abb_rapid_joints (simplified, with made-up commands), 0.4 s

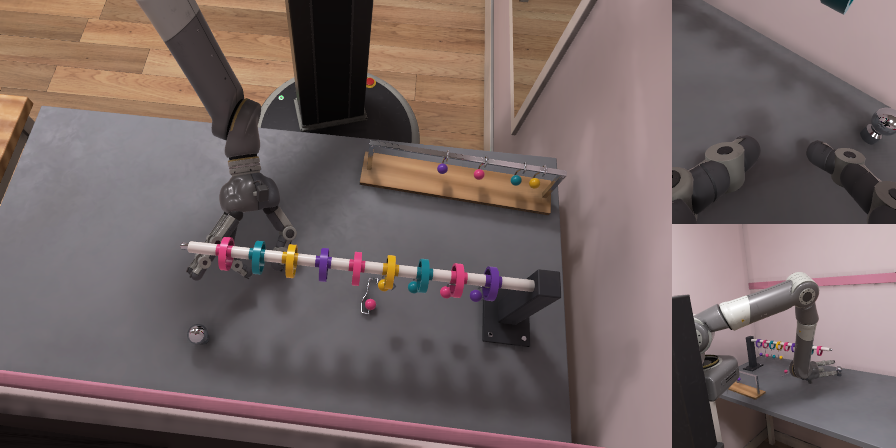R joints 64 69 25 113 -26 -51 65, 635 -276 857, 88 -3 -48, 11 -96 26, 38, tips 0 -32 176, 30 124 157, 0 29 178, -30 125 157. Torso joints 858. Base. Camera 957 -191 1784, -37 7 -92, 20 98 0
MoveAbsJ [63.7,68.7,25.5,113.1,-25.6,-51.2,65.4], v10, fine, tool0;
g_MoveTo 38.0;
Set_thumb [0.0,-32.0,176.1];
Set_index [30.3,124.3,157.3];
Set_middle [0.0,29.4,178.3];
Set_ring [-30.3,124.6,157.1];
Set_torso [857.7];
Set_base [0.0,0.0,0.0];

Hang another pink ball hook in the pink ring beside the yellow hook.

MoveAbsJ [54.5,71.9,30.6,116.1,-5.3,-58.2,58.5], v300, fine, tool0;
g_MoveTo 38.3;
Set_thumb [0.0,-31.4,175.8];
Set_index [30.3,124.8,157.4];
Set_middle [0.0,29.2,178.0];
Set_ring [-30.3,124.9,156.9];
Set_base [-0.3,0.0,0.0];
